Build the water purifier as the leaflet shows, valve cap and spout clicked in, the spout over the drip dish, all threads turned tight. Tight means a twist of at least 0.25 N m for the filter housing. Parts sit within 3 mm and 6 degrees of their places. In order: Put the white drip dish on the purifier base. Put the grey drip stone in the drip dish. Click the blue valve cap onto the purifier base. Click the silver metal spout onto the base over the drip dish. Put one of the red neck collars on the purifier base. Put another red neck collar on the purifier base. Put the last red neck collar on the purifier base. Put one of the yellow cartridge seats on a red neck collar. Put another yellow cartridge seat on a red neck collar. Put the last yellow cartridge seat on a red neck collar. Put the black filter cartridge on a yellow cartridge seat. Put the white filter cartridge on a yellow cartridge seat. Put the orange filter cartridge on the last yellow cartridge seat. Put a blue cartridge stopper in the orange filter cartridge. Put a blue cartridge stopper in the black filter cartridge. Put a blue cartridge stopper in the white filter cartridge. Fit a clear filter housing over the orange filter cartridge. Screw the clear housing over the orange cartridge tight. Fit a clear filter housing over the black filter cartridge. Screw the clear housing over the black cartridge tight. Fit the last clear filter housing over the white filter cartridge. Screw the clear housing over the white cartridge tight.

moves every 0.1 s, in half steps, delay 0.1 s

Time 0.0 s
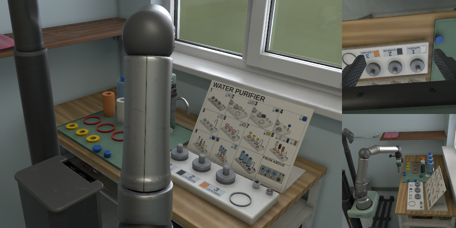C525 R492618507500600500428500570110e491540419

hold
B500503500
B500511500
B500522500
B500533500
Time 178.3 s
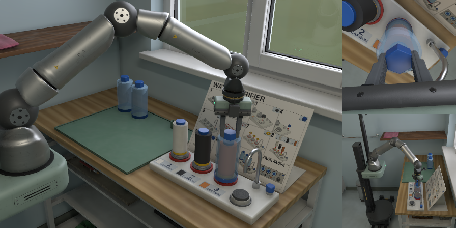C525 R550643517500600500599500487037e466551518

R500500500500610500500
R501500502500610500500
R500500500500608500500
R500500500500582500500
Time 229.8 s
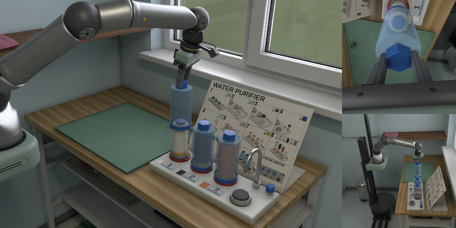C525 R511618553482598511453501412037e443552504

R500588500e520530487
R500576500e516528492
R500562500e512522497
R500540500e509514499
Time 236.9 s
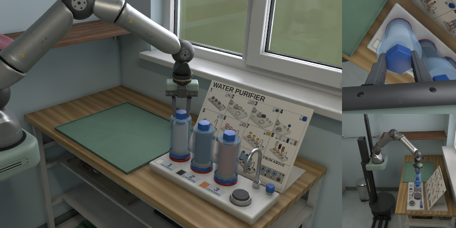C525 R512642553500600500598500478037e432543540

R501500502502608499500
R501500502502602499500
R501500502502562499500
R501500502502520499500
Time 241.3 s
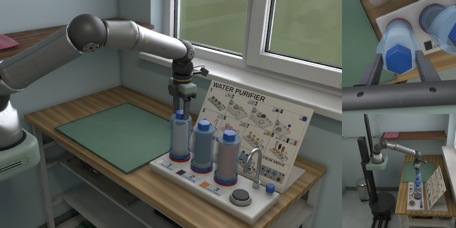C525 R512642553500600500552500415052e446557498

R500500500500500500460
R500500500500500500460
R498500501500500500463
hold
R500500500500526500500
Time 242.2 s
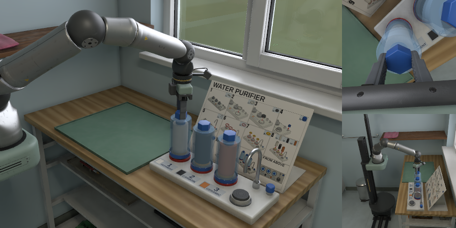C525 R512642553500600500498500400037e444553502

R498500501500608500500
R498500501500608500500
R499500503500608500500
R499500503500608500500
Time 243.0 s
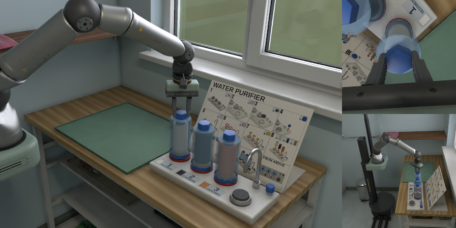C525 R512643553500600500400500501037e440546513

R501500502500610500500
R501500502500610500500
R501500502500608500500e492494524
R501500502500608500500
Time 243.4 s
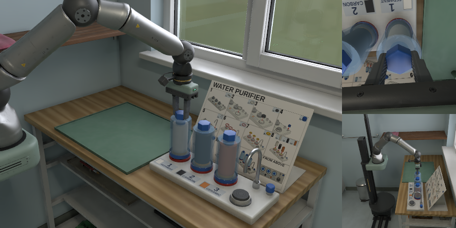C525 R512643553500600500434500575037e438544520

R501500502500608500500
R501500502500608500500
R501500502500608500500
R501500502500610500500
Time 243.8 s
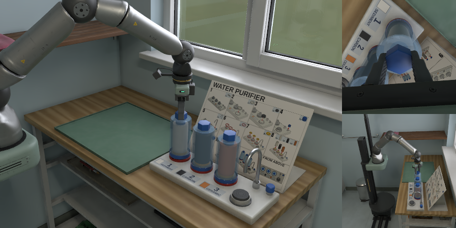C525 R512643553500600500522500598037e436543528

R501500502500610500500
R501500502500608500500
R503500501502608499500e494502523
R503500501502608499500
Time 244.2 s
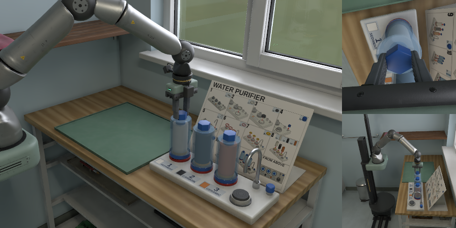C525 R512643553500600500582500558037e434543534

R500500500502608499500
R500500500502608499500
R500500500502608499500
R500500500500608500500
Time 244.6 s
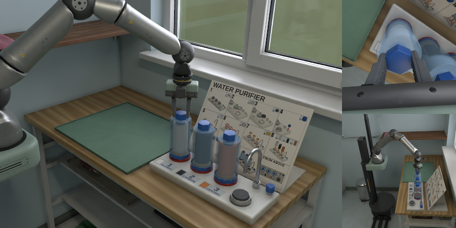C525 R512643553500600500595500468037e432544542

R500500500500610500500
R500500500500584500500e495502518
R500500500500538500500
hold
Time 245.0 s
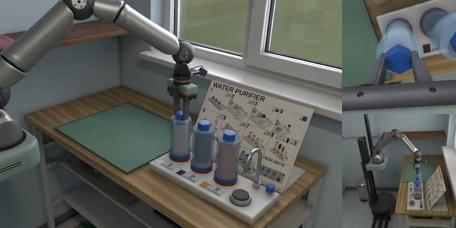C525 R512643553500600500553500415037e431545546

hold
R500500500500500500515
hold
hold
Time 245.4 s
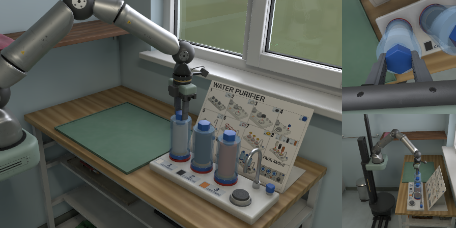C525 R512643553500600500552500415050e431545546

hold
R500500500500492500500
R500500500500454500500
R500500500500412500500
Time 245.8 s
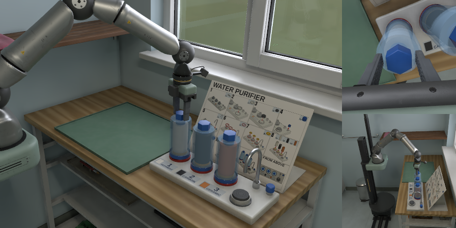C525 R512643553500600500554500416052e431545546

R500500500500394500500
R500500500500392500500
R500500500500392500500
R500500500500392500500
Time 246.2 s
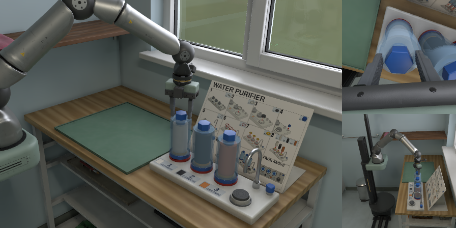C525 R512643553500600500599500485052e433543539

R500500500500392500500
R500500500500392500500e509498463
R500498500500392500500
R500498500500392500500
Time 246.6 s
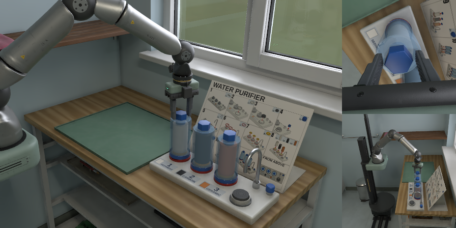C525 R512643553500600500577500564052e435543531

R500500500500390500500
R500502500500392500500
R500502500500392500500
R500500500500392500500
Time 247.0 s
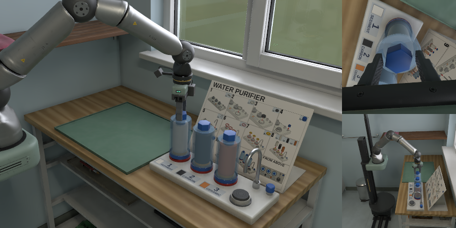C525 R512643553500600500505500600052e437543525

R499500498500392500500
R500500500500392500500e510508464
R500500500500392500500
R500500500500392500500
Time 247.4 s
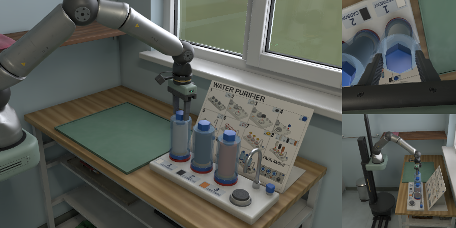C525 R512643553500600500436500577052e438544520

R500500500499390498500
R500500500499390498500
R500502500498392501500
R500502500498392501500e512518468
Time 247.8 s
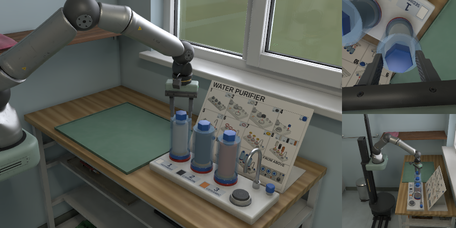C525 R512643553500600500400500494052e441547512

R500500500500392500500
R499500498500392500500
R500500500500392500500
R500500500500392500500
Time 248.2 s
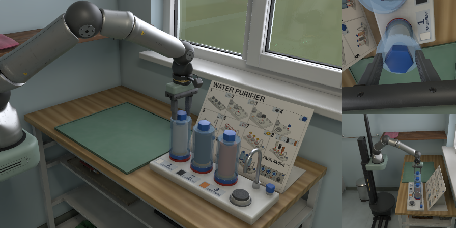C525 R512643553500600500438500422052e443551505

R500500500500392500500
R498500501500392500500e511524470
R500500500500392500500
R502500499500398500500
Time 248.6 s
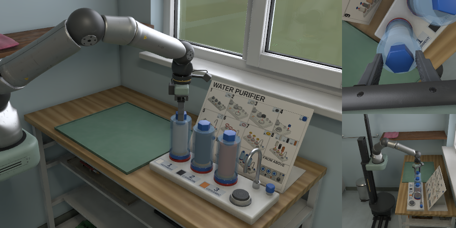C525 R512643553500600500506500400052e445554501

R501500502500438500500
R498502501500480500500
hold
R500500500500500500460
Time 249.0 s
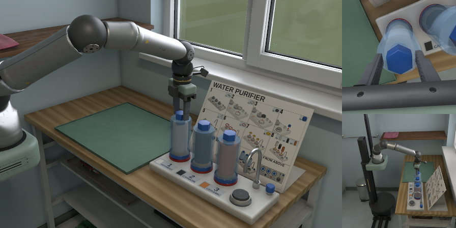C525 R512643553501600500552500415052e446557498

R502500499500500500460
R500500500501500502463
hold
R498500501501508502500
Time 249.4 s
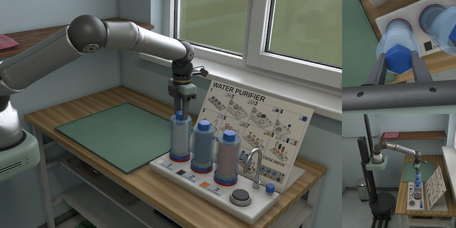C525 R512643553501600500552499415037e446557498

R498500501501548502500
R498500501501588502500
R498500501501604502500
R498500501503608501500e493482522
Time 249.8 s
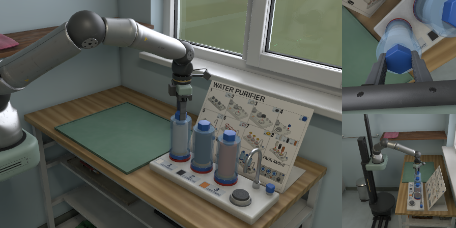C525 R512643553500600499499499400037e444553502

R498500501503610501500
R499500503502608499500
R499500503502608499500
R499500503502608499500e491486523
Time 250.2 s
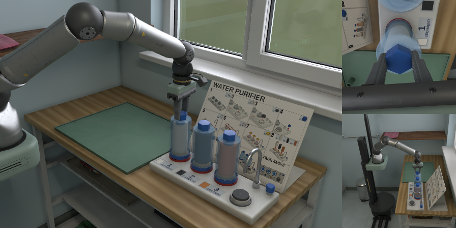C525 R512643553500600499432500426037e443550506

R499500503502608499500
R501500502502610499500
R501500502502610499500
R501500502502608499500
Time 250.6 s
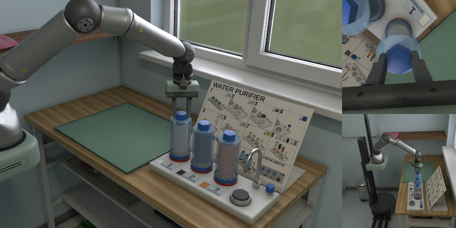C525 R512643553500600500400500501037e441547512

R501500502502608499500
R501500502500608500500
R501500502500608500500e492492524
R501500502500608500500
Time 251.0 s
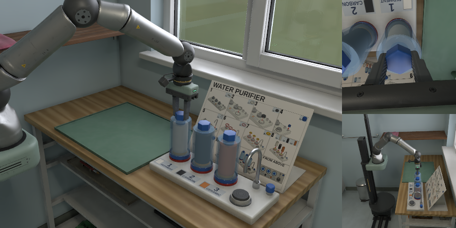C525 R512643553500600500442500581037e438544520

R501500502500608500500
R501500502500610500500
R501500502500610500500
R501500502500608500500
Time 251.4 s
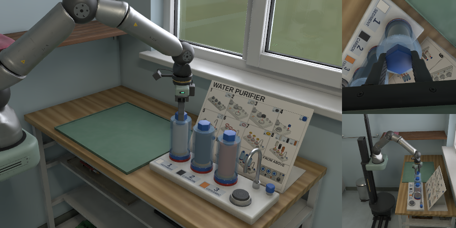C525 R512644553500600500512500599037e437543525

R501500502500608500500
R501500502500608500500e494500526
R501500502500608500500
R501500502500608500500
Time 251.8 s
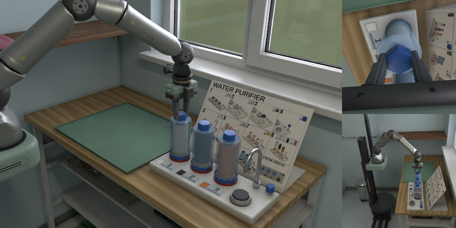C525 R512644553500600500587500549037e434543533

R501500502500610500500
R501500502500610500500
R501500502500608500500
R500500500500608500500
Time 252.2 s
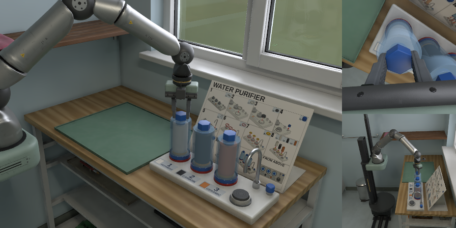C525 R512644553500600500598500478037e433543539

R500500500500608500500e495506525
R500500500500602500500
R501500502500578500500
R501500502500548500500
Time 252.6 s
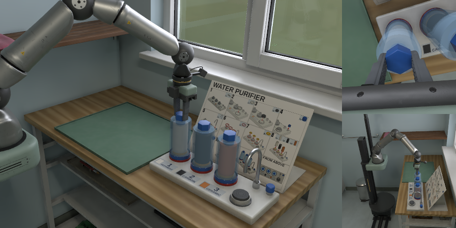C525 R512644553501600500554500416037e431545545

R501500502500522500500
hold
hold
R500500500500506500515
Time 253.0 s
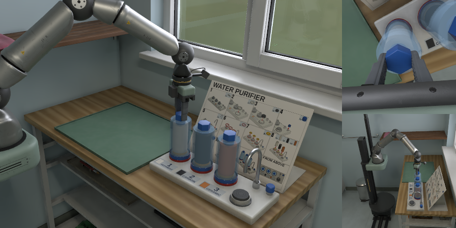C525 R512644553501600500542500409037e431545547

R500498500
hold
R500500500
R500498500
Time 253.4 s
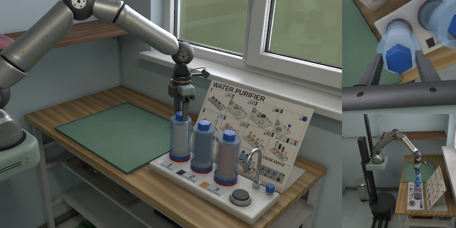C525 R512644553501600500540500408052e431545547

R500490500
R499476498
R493454493
R483438485501500502528
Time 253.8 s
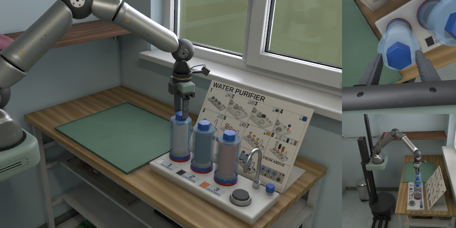C525 R512638553501600500540500408052e429542546

R470436470
R459442458
R457452459
R462464465
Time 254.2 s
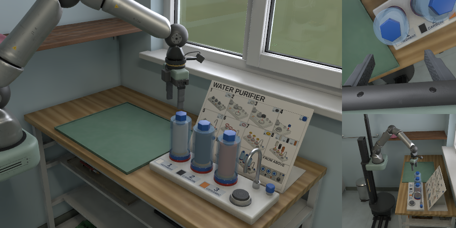C525 R505626546500600500540500408080e422535542

R476476475
R486486483
R493494493
hold
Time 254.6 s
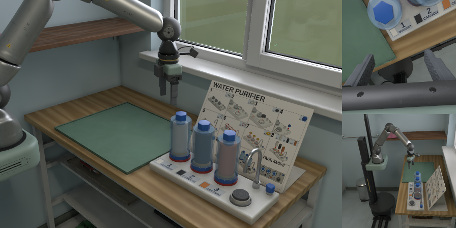C525 R500621541500600500540500408080e416529539

hold
hold
hold
hold
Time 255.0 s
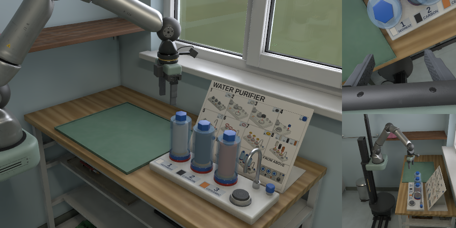C525 R500621541500600500540500408080e416529539

hold
hold
hold
hold
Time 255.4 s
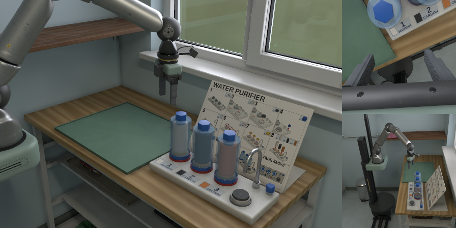C525 R500621541500600500540500408080e416529539

done
